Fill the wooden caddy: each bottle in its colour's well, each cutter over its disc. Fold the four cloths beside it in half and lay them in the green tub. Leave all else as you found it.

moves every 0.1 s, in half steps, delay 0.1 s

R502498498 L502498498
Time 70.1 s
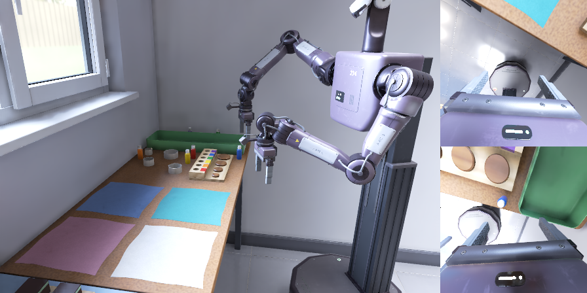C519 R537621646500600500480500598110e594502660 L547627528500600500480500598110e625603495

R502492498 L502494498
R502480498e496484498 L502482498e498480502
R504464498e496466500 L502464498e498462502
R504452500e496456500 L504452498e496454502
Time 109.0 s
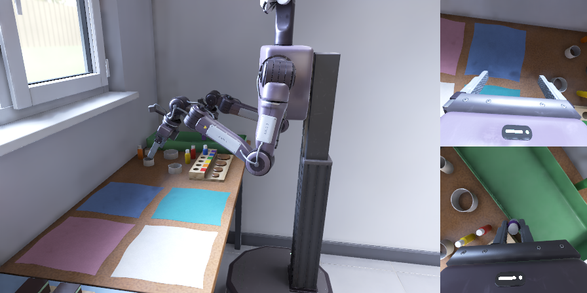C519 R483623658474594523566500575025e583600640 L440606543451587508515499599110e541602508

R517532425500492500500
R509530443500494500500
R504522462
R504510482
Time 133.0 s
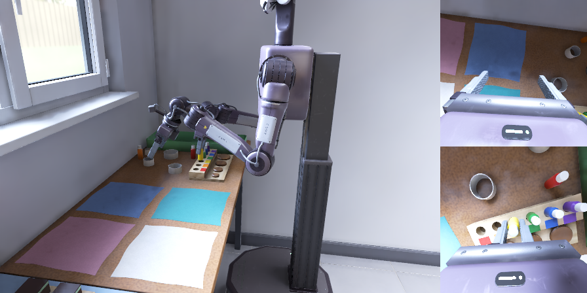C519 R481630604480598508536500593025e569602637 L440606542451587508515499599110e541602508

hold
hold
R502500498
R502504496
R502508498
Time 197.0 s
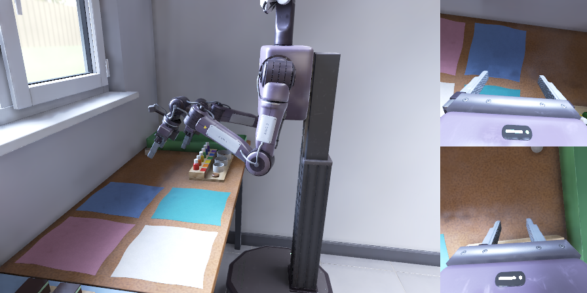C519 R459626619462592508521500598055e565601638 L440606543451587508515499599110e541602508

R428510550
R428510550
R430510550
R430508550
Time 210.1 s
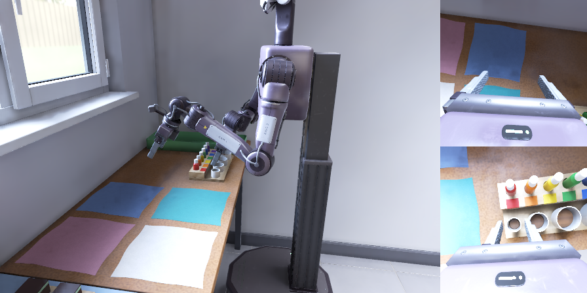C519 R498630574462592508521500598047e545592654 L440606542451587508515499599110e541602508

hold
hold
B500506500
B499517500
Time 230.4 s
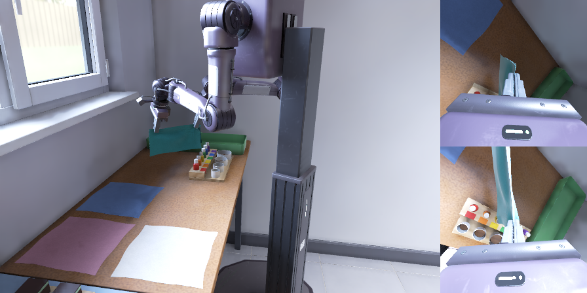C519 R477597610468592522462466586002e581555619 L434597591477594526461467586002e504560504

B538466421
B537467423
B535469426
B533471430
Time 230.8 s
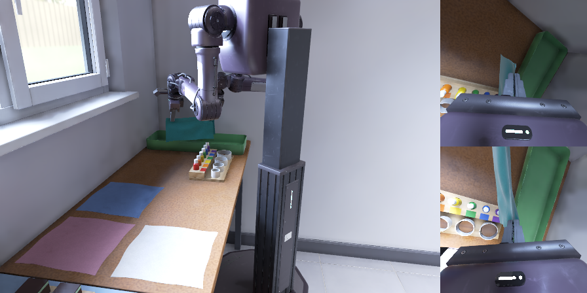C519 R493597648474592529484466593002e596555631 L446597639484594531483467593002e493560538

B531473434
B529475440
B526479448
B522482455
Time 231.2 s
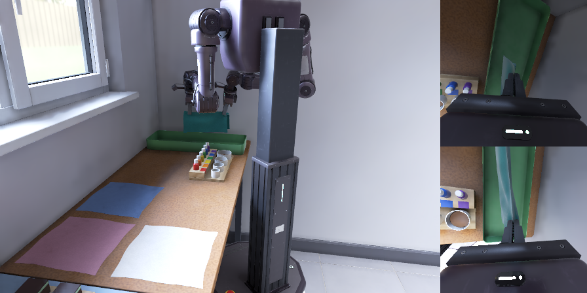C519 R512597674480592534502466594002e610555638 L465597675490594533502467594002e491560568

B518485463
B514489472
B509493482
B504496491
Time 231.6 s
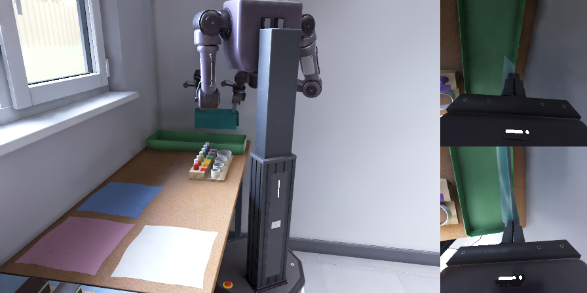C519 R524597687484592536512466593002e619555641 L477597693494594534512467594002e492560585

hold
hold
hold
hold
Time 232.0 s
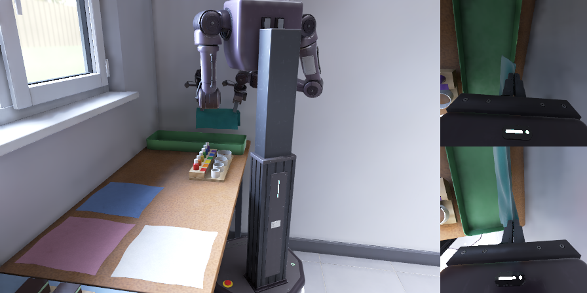C519 R525597687484592536513466593002e620555642 L478597694494594535512466593002e493560587

hold
hold
hold
hold
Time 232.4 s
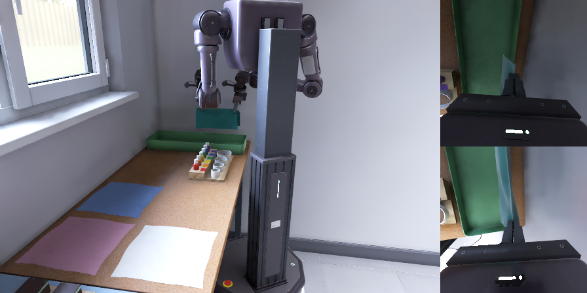C519 R525597688484592536513466593002e620555641 L478597694494594534512467593002e493560588

hold
hold
hold
R500500498 L500500498
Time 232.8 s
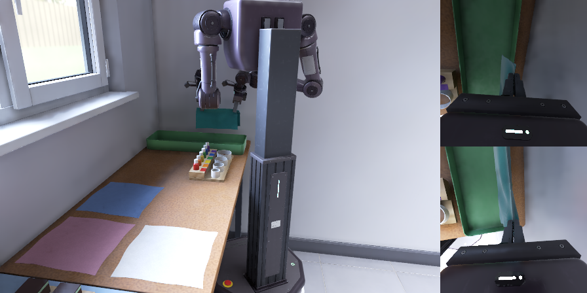C519 R525597688484592536513466593002e620555641 L478597694494594534512466593002e493560588

R500510498e496512498 L500508498e502510504
R500524498e496528498 L500524498e502526504
R500538496e498538500 L500540498e502538502
R500546498e500540502 L500546498e502540502
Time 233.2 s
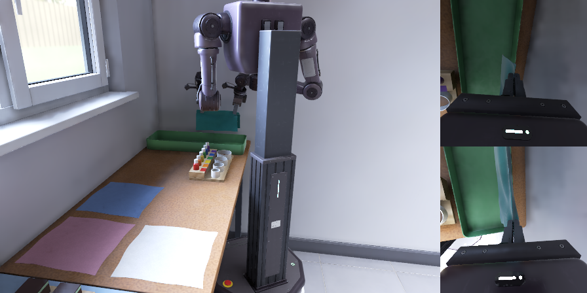C519 R525601688484592536513466593002e620558641 L478601694494594534513466593002e493563588

R500546498e500540500 L500544498e504540502
R500536498e498542498 L500536498e500540502
R500522498e496538496 L500522498e494536503
R500506498
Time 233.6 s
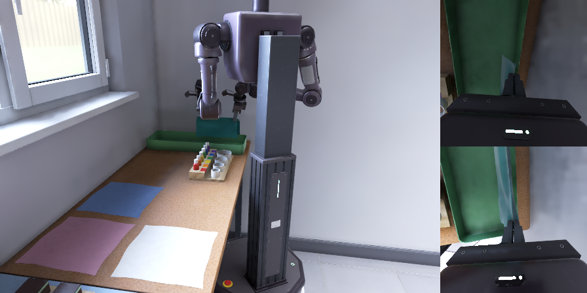C519 R525611688484592536513466593002e620566642 L479611694494594534512467593002e494572588

R500498496
hold
hold
hold
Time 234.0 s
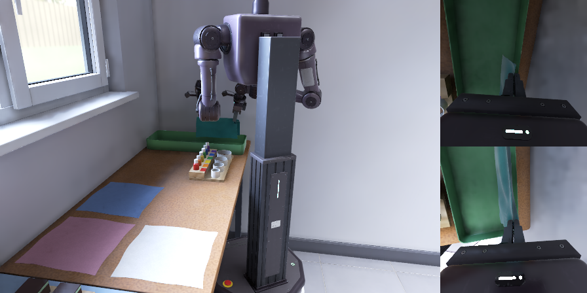C519 R525611688484592536513466593002e620569641 L478611694494594535512466593002e493574588

hold
hold
hold
R504506500 L504506502
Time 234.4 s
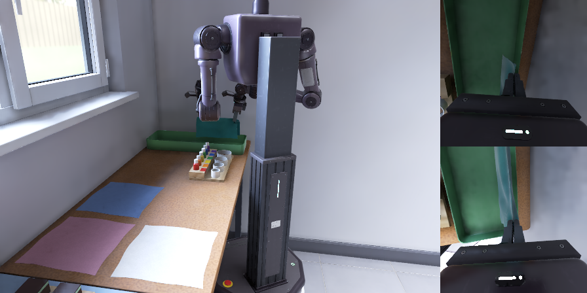C519 R525611688484592536513466593002e620569641 L478611694494594534512466593002e493574588

R509514507 L509512509502502500500
R513520512500502500500 L512518516502504500500
R516524514500504500500 L516524518
R516528514 L518526520500502500500
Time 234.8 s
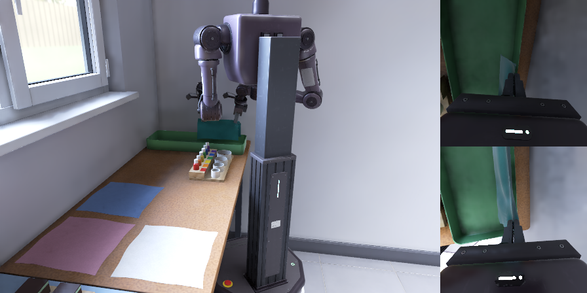C519 R527614690484592536514466593002e621569640 L480614697495594535514466593002e495574589

R516528514500502500500 L516528518500504500500
R509530505 L511530509
R505532495500502500500 L504530496
R502532486 L500532486
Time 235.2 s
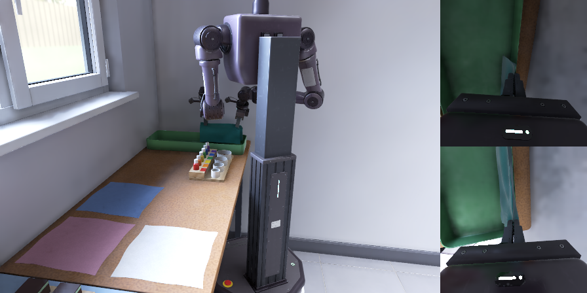C519 R530621692485592536515466593002e622568639 L483621700496594535516466593002e497574592

R498532480 L496532481
R497530475 L495532475
R495528473 L495528473
R495528471 L493528473
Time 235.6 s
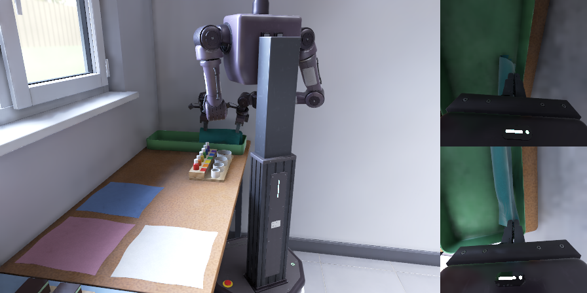C519 R529629688485592536516466593002e623567642 L483629696496594535516466593002e500574589

R495526473 L495526473
R495526471 L495526471
R496526469 L494526469
R496524469e496496520 L494524469
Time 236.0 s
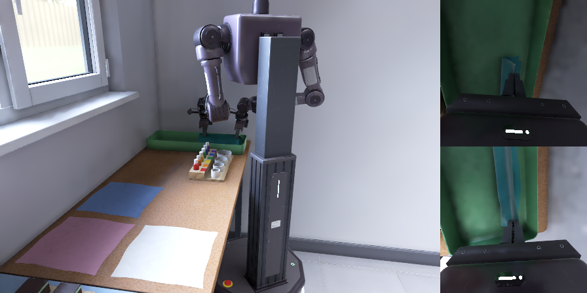C519 R528635682485592536516466593002e623567644 L482635690496594535516466593002e503573584

R496524469e494498517 L494524469
R496524469e491502507 L496526469
R494524467e490504503 L494524469
R494522467e487502505 L494520467
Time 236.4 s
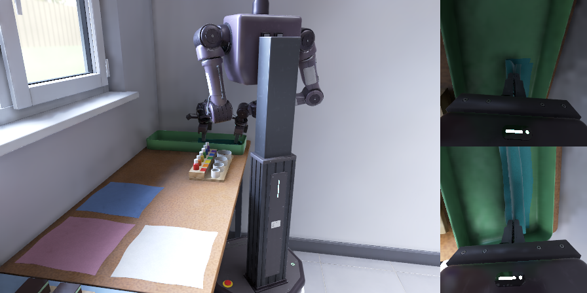C519 R527640676485592536516466593002e622566647 L481641684496594535516466593002e505573579

R494518465e488502503 L494518467
R494516463e488504503 L494518465
R494514465e488504503 L494516465
R495510471e490504501 L495510471
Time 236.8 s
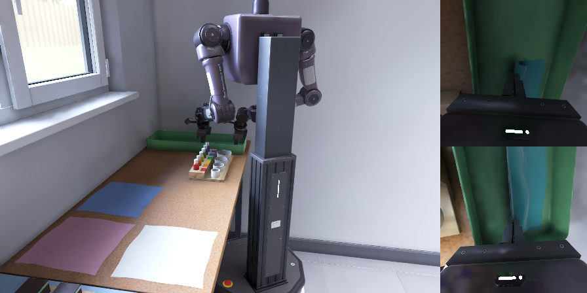C519 R526645669485592536516466593002e620567648 L479645676496594535516466593002e508572574

R498508480e492502499 L496508479
R499504488e496502500 L497504490
Re498502500
hold
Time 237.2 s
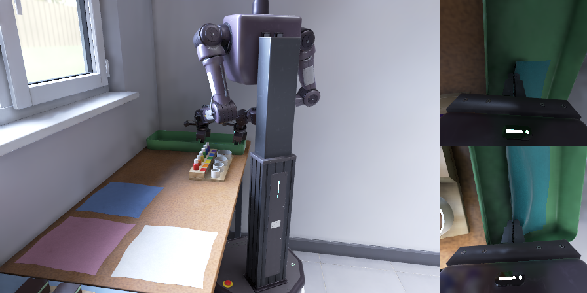C519 R525646665485592536516466593002e618567649 L479646673496594535516466593002e509571571

hold
R500498498502500500522 L500498498502500500522
hold
R502500500
hold
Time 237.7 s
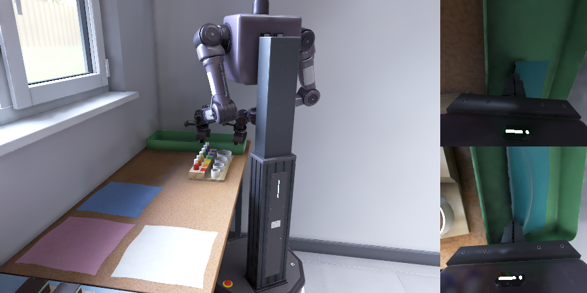C519 R525646665485592537516465592002e618567650 L479646673496593536516465593002e509571571

hold
hold
hold
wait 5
R499484492 L499484492
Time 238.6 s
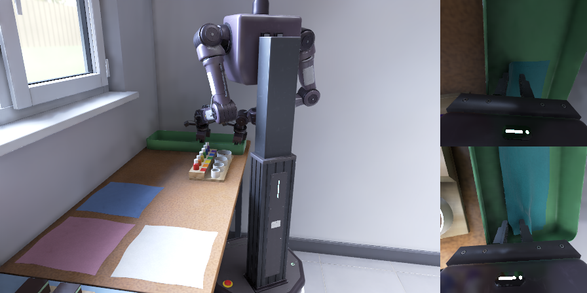C519 R526646665485592537516465593024e618567649 L479646673496593536516465593024e509571571

R498468486 L498468486
R498452484 L498452484
R498440486 L500442486
R501434494500498500500 L499436492500498500500
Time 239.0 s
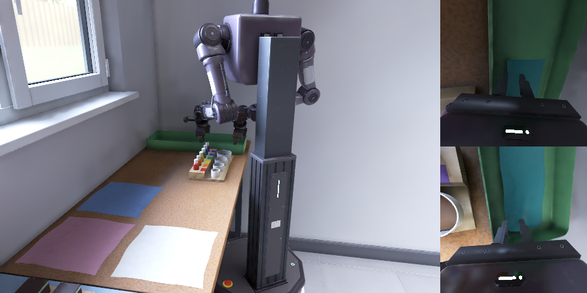C519 R525638663485592537516465593024e618566652 L478638671496593536516465592024e510570567

R504434502500496500500 L501434494498494500500
R505434507500492500500 L503434494498492500500
R507438509500490500500 L505436493500490500500
R505450507500490498500 L505450491500490500500
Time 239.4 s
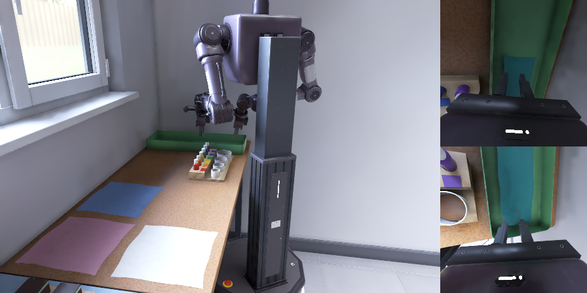C519 R526624664483592536511466593024e621563656 L479624669494594535511466593024e506570564

R504466502500494498500 L503466492500494500500
R502482500500498500500 L500482496
hold
hold
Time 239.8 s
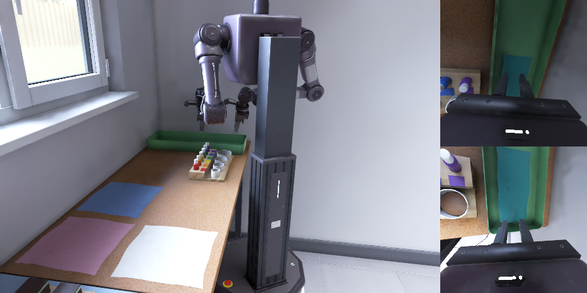C519 R526617665482592535508466594024e624562656 L479617668493593535508466594024e499571562

L502500498
hold
B499503505
B496507513
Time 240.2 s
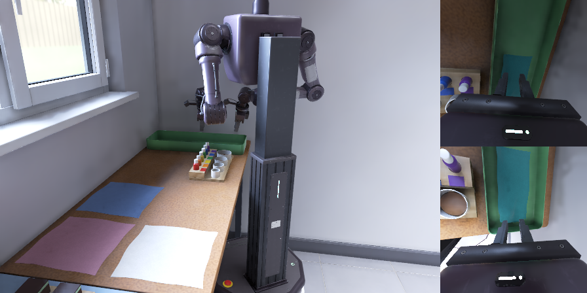C519 R526617665482592535508466594024e624562656 L479617668493594535508466594024e499571562

B493512523
B490517533
B487521542
B484525549
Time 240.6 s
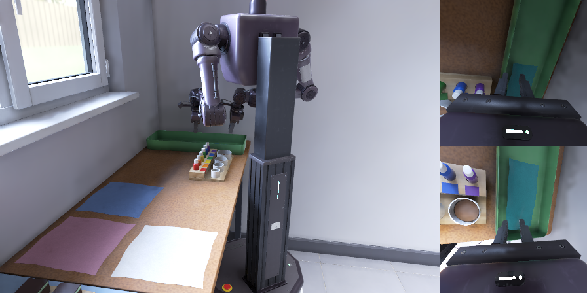C519 R516617657479592533500466594024e616562657 L469617657490594534500466594024e497571554

B482528556
B480531562
B478534568
B477536572
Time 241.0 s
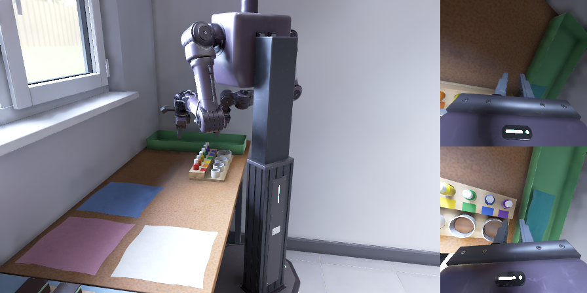C519 R496618637474592529483466593024e596562655 L450617628484594531483466593024e496571533

B476538576
B475539578
B474539579
B474539579
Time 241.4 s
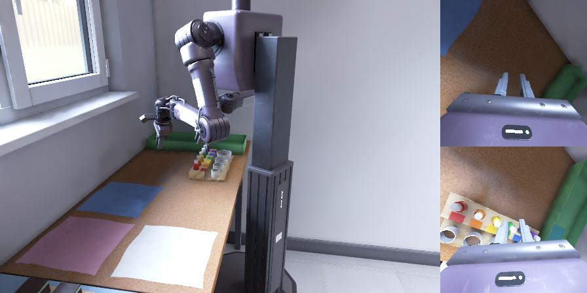C519 R475618605468592522462466586024e569562646 L432618586477594527462466586024e500571505

B474539578
B475537575
B477536572
B479534568
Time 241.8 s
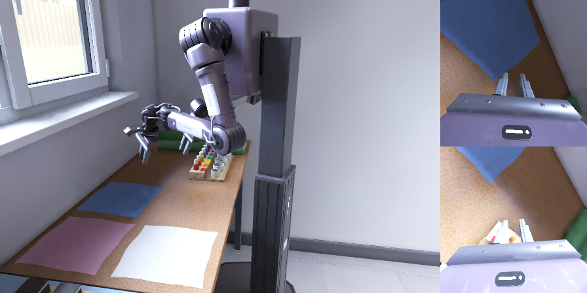C519 R463617570463592514443466574024e544562632 L426618541471594521443466575024e511571478

B481531561
B482527555
B485523548
B488520540
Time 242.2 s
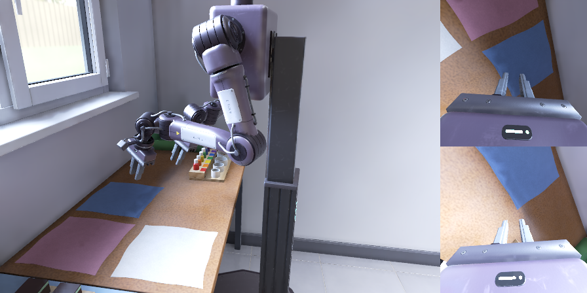C519 R459617540461592507430466563024e527562615 L428618505468594515430466563024e524571459

B491516530
B493511521
B496506512
hold
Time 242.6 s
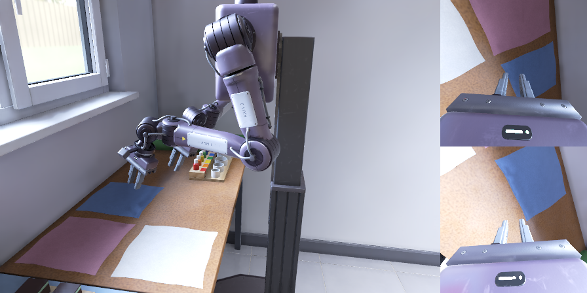C519 R460617527461592504425466556024e519562606 L431618489467594513425466556024e532571450

hold
hold
hold
hold
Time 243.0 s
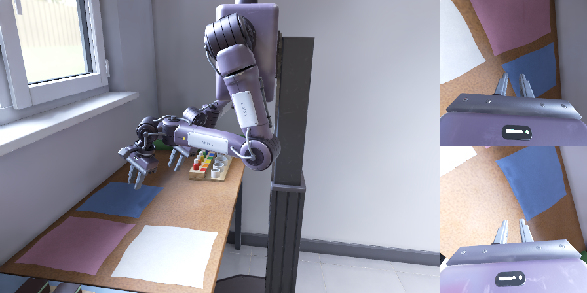C519 R459618527461592503425466556024e519562605 L431617490467594512425466556024e532571449

hold
Le497500494
Le496500483
Le494500481
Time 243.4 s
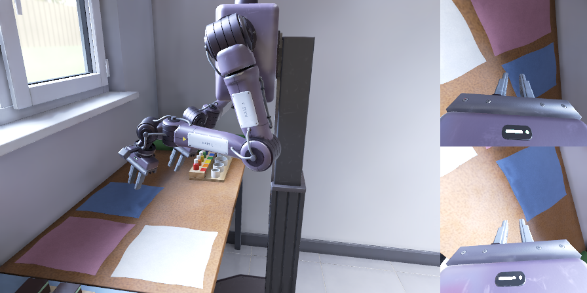C519 R460617527461592504425466556024e519562606 L432617489467594512425466556024e532571448

R502500498500500500526 L500498500500500500526e494500481
R492504503500498498500 L496504502500498498500e484502484
R478510512500494496500 L487512507498494498500e469506492
R463518522499490494500 L476520513498488496500e455512505
